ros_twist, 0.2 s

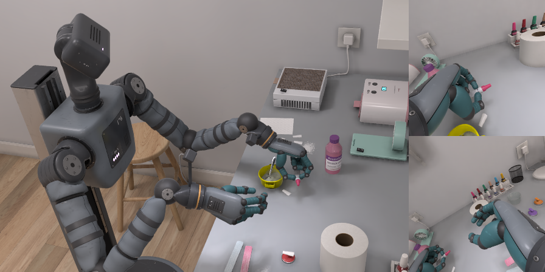R 520 -68 196, 50 77 -41, 84 -54 0, 23, tips 15 28 125, 24 65 125, 6 66 125, -10 40 66, -22 40 59. L 586 149 65, 30 -32 -90, -95 -21 -24, 2, tips 18 -34 107, 18 -57 108, 6 -45 63, -10 -43 56, -22 -42 51. Camera 768 -909 1041, -32 74 -60, 94 32 -11

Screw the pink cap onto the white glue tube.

right_twist: {linear: {x: 0.000, y: 0.000, z: 0.000}, angular: {x: 0.00, y: 0.00, z: 0.00}}
right_gripper: {position: 0.023}
right_thumb: {thumb_x: 0.000, thumb_y: 0.000, thumb_z: 0.000}
right_index: {index_x: 0.000, index_y: 0.000, index_z: 0.000}
right_middle: {middle_x: 0.000, middle_y: 0.000, middle_z: 0.000}
right_ring: {ring_x: 0.000, ring_y: 0.000, ring_z: 0.000}
right_little: {little_x: 0.000, little_y: 0.000, little_z: 0.000}
left_twist: {linear: {x: 0.038, y: 0.055, z: -0.068}, angular: {x: 0.26, y: 0.62, z: 0.13}}
left_gripper: {position: 0.000}
left_thumb: {thumb_x: 0.000, thumb_y: 0.000, thumb_z: 0.000}
left_index: {index_x: 0.000, index_y: 0.000, index_z: 0.000}
left_middle: {middle_x: 0.000, middle_y: 0.000, middle_z: 0.000}
left_ring: {ring_x: 0.000, ring_y: 0.000, ring_z: 0.000}
left_little: {little_x: 0.000, little_y: 0.000, little_z: 0.000}
